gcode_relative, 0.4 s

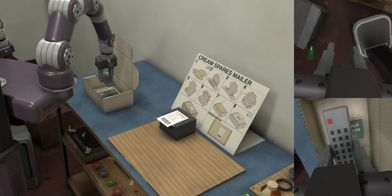R 512 -96 880, 10 14 -98, 82 -57 1, 43. L 287 297 941, 11 -7 -99, -46 -89 1, 36. Base. Camera -807 -956 1673, 78 37 -50, 44 -90 1

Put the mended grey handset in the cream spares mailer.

T1 G91 G1 X1.9 Y-0.3 Z-25.4 A0.0 B0.0 C0.5 S33.5
